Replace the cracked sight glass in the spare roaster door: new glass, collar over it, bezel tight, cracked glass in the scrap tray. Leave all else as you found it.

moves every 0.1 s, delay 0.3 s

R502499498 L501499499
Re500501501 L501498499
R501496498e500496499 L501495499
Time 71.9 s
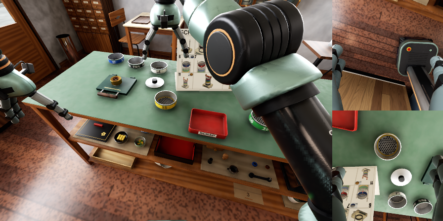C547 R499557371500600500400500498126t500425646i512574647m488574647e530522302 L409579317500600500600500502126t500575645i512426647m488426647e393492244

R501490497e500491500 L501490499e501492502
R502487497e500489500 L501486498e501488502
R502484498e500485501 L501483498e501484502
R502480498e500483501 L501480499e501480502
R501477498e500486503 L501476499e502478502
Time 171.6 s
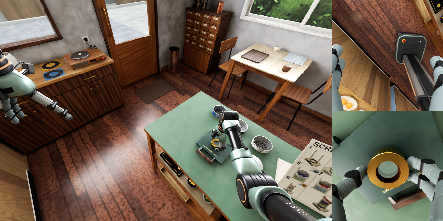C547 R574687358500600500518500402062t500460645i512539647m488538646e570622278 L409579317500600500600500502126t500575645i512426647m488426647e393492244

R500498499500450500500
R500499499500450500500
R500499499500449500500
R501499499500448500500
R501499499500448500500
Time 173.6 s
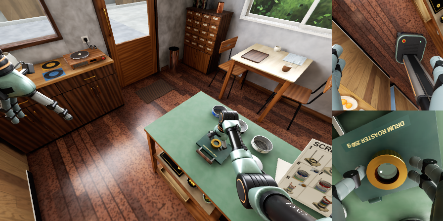C547 R574686358501600500446501584063t500459645i512540647m488539646e570622279 L409579317500600500600500502126t500575645i512426647m488426647e393492244

R500499499500449500500
R500499499500449500500
R500499499500448500500
R501499499500449500500t500504500i500496500m500496500
R501499498499448500500t500505500i500490500m500495500
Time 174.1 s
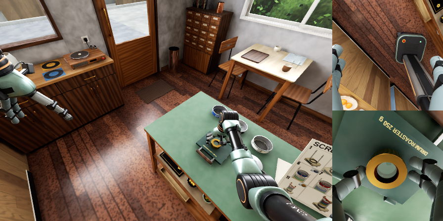C547 R574686358501600501400501501063t500459645i512540647m488539646e570622278 L409579317500600500600500502126t500575645i512426647m488426647e393492244

R500499499499452500500t500505500i500495500m500495500
R500499499500471500500t500505500i500495500m500495500
Rt500499500i500496500m500495500
R500499499500502500500t500505499i500496499
R500499499500510500500t500518496i500487497m500488498
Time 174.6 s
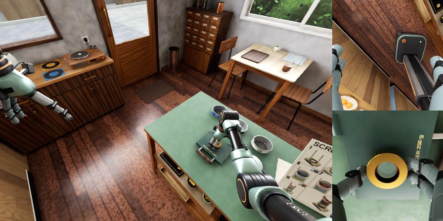C547 R574686358500600500439500421054t500463645i512534647m488534646e570622278 L409579317500600500600500502126t500575645i512426647m488426647e393492244

R500500499501528500500t500530491i500478494m500480495
R500500499501546500500t500533489i500475493m500477493
R500500499500554500500t500534488i500474492m500476493
R500500499500554500500t500532489i500475493m500477494
R500500498500556500500m500478494
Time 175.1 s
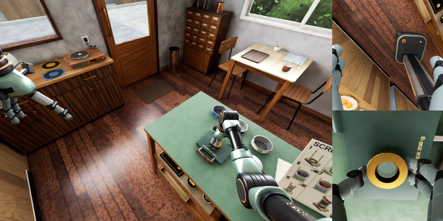C547 R574686358500600501419501441049t500465645i512532646m488531646e570622278 L409579317500600500600500502126t500575645i512426647m488426647e393492244

R499500498501555500500t500531490i500476494
R499500498500556500500t500530490m500479494
R499500498500554500500i500477494
R499500498500554500500t500530491
R499500498500554500500
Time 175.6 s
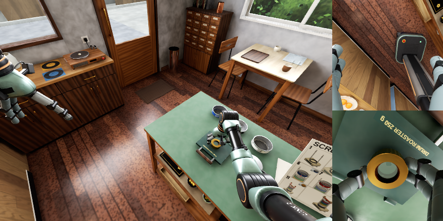C547 R575687358501600501408501540049t500465645i512531646m488531646e570622278 L409579317500600500600500502126t500575645i512426647m488426647e393492244

R498500499500555500500
R498499499501555500500
R498499499501554500500
R498500499500555501500
R498500499500554501500
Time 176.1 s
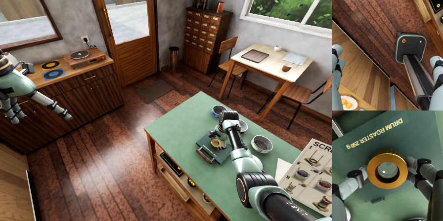C547 R575687358501600500497500600049t500466645i512532646m488531646e570622279 L408579317500600500600500502126t500575645i512426647m488426647e393492244

R498499500501555500500
R498499500501556500500
R498499500501554500500
R498499500500555500500
R499500500500556500500
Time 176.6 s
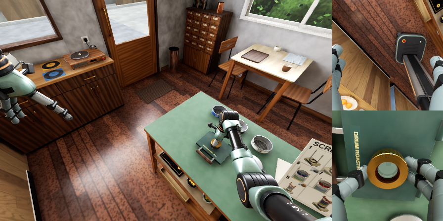C547 R575687358501600500585500553049t500466645i512532646m488531646e570622279 L408579317500600500600500502126t500575645i512426647m488426647e393492244

R499500501501556500500t500528491i500477494m500479494
R499499500501555500500
R499499500501555500500
R500500500500555500500t500521494i500483496m500484496
R500499500500555500500t500507499i500494499m500495499
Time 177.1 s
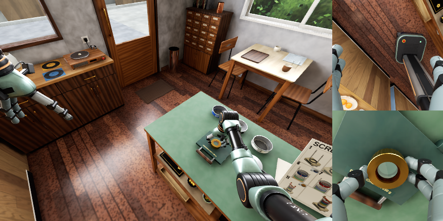C547 R575687358500600500593500463049t500466645i512532647m488532646e570622279 L409579317500600500600500502126t500575645i512426647m488426647e393492244

R500499500500551500500t500499500i500501500m500501500
R500499500501532500500t500498500i500502500m500502500
R500500499501512500500t500497500i500503500m500503500
R500500499500502500500t500496500i500503500m500503500
Rt500494500i500506500m500506500
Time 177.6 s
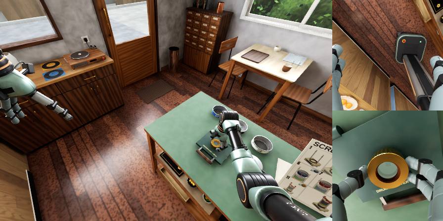C547 R574687358500600500520500402053t500464645i512535647m488534646e570622278 L409579317500600500600500502126t500575645i512426647m488426647e393492244

Rt500496500i500504500m500505500
R501499499500496500500m500503500
R501498499500478500500
R501498499500459500500
R500498499500451500500
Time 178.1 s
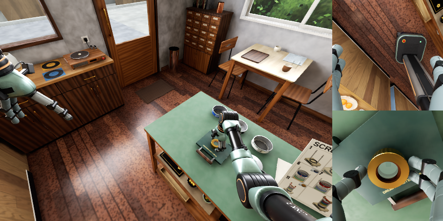C547 R574687358500600500519500402064t500459645i512540647m488539646e570622278 L409579317500600500600500502126t500575645i512426647m488426647e393492244

R500499499500449500500
R500499499500447500500
R501499499500448500500
R501499499500449500500
R500499499500449500500
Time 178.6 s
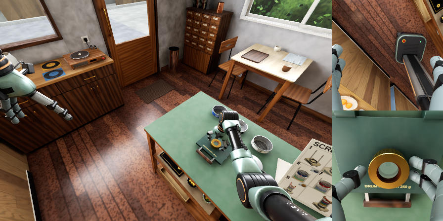C547 R574687358500600500584500445064t500459645i512540647m488539646e570621279 L409579317500600500600500502126t500575645i512426647m488426647e393492244

R500499499500448500500
R500499499500449500500
R501499499500449500500
R501499499500449500500
R501499499499448500500
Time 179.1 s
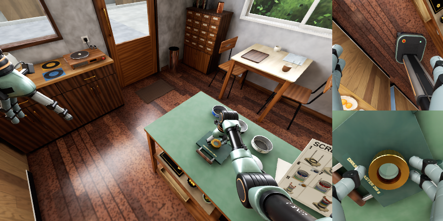C547 R574687358500600500592500539064t500459645i512540647m488539646e570622279 L409579317500600500600500502126t500575645i512426647m488426647e393492244

R500499499499447500500
R500499499500449500500
R500499498500449500500
R500499498500448500500
R500499499500449500500
